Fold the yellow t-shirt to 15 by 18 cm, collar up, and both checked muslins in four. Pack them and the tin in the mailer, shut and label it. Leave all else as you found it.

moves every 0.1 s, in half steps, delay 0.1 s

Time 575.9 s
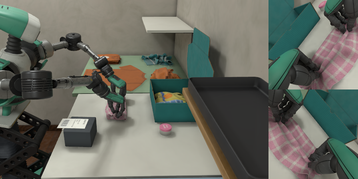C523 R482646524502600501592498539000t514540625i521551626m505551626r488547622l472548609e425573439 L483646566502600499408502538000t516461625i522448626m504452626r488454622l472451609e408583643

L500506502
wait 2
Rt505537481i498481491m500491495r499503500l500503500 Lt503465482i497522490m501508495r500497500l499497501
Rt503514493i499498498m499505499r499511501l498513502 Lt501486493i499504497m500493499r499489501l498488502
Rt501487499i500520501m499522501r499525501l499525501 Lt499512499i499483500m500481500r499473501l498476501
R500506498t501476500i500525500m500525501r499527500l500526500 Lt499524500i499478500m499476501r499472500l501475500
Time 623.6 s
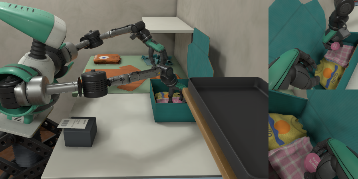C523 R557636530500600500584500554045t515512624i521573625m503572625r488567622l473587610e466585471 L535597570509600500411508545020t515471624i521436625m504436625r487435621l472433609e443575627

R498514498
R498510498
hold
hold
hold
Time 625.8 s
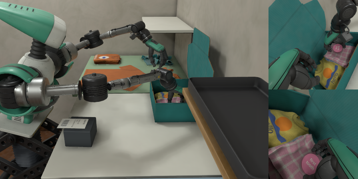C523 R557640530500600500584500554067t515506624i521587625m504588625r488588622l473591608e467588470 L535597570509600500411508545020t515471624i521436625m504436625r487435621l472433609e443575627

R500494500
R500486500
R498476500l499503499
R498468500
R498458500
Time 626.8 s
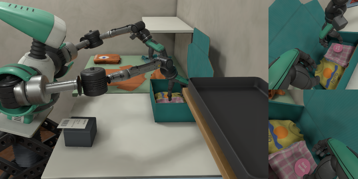C523 R557627530500600500584500554066t515506624i521587625m504588625r488588622l474586610e466582470 L535597570509600500411508545020t515471624i521436625m504436625r487435621l472433609e443575627

R480442486
R476442479503504496500e499458443
R470446474503506494500e495460430
R465450471503508494500e490464427
R465456471503508494500e487472432 L500498500
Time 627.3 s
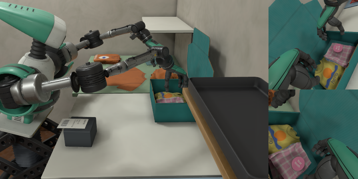C523 R552613526502600501585498553066t515506624i521587625m504588625r488588622l474586610e466573457 L535598570509600500411508545020t515471624i521436625m504436625r487435621l472433609e443575627

R465462469503506494500e485472438
R468472474503506496500
R476480479502504498500
R486488487
hold
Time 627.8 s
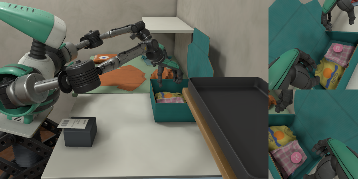C523 R543603519508600504588491547066t515506624i521587625m504588625r488588622l474586610e462567442 L535597570509600500411508545020t515471624i521436625m504436625r487435621l472433609e443575627

R498498500500500500500
hold
hold
R500496492504506499500t500505500i500495500m500495500r500496500l499500499 L500496508496494499500t500506500i500494500m500494500r500494500l500494500
R501494484510512500500l499500499 L501496518490488498500t500511500i500489500m500488500r500489500l500489500
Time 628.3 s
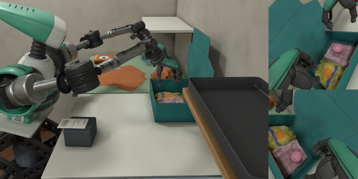C523 R543602518508600504588491547066t515506624i521587625m504588625r488588622l474586610e462566441 L535597570509600500411508545020t515471624i521436625m504436625r487435621l472433609e443575627

R505492476515520499500t500505500m500495500r500496500l499500499 L503494527484480497500t500513500i500487500m500487500r500489500l500487500
R505490473519524498500t500505500i500495500m500495500r500495500l499502499 L506492534480476498500r500491500
R506488469521526498500t500504500m500495500r500495500l499503498 L509490538478474498500
R508488467521526498500t499500500i500499500m501500500l499502498 L511490539480474498500
R510488469520526500500t500508500i499496500m500498500l499498498 L514490535480474496500
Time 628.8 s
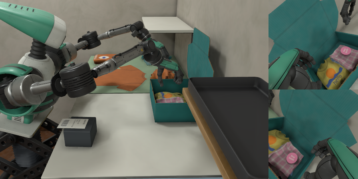C523 R544600513511598516594485529052t515513624i521580625m504580625r488581622l473582611e460567434 L537596577511599488405514528047t515484624i521422625m504422625r487422622l472419609e438578630

R512488470518526499500t500501500i500499500m500499500l499503499 L516492536478472496500
R514486472519526498500t500505500i500497500m500497500l500501499 L516492536478474496500
R515486472521526498500t500498500i500501500m500499500l500499500e488494479 L515490538478474498500
R515488472521524498500t500499500 L518490534478474498500e486498508
R515488472519526498500 L520490534480474496500
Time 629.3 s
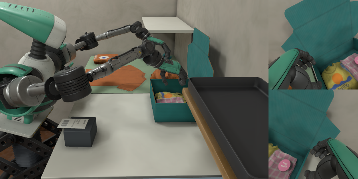C523 R547597506517594529598480506046t515517624i521577625m504578625r488580622l473584610e457567427 L541594585518595474402520504048t515484624i521422625m504422625r487422622l472419609e434580633

R515486474521526498500 L520488532480474496500
R517488475521526498500 L520492532480472496500
R519488475521526498500 L520492532478472498500
R519488477519526498500 L522492533478474496500
R519486477518526499500 L524490533478474496500
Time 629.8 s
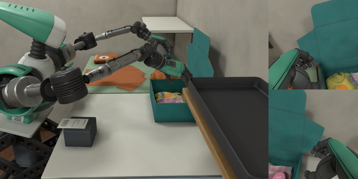C523 R553593499528586542595480477047t515516624i521578625m504578625r488580622l472581610e455567424 L547591594530587461406520473048t515484624i521422625m504422625r487422622l472419609e433580634

R521486477520526500500 L525490531480474496500
R523486478521526498500 L527488530480474498500
R527488479521526498500 L529490530478474498500
R530486479519526498500 L533490529478472496500
R532486482519526498500 L537490530480472496500
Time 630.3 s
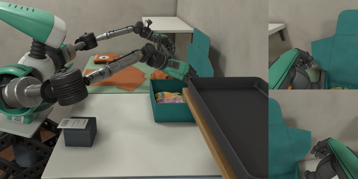C523 R558590494539578549588485454047t515516624i521578625m504578625r488580622l472581610e456568424 L553588602541579454414516451048t515484624i521422625m504422625r487422622l472419609e434580633

R532484484521526498500 L539490530480474496500
R534484482521526498500 L539490528478474496500
R534486484519524498500e510498522 L538490526480476496500
R531488488515522497500e510494524 L535490521484478497500
R524488490513516498500 L528492515486482497500
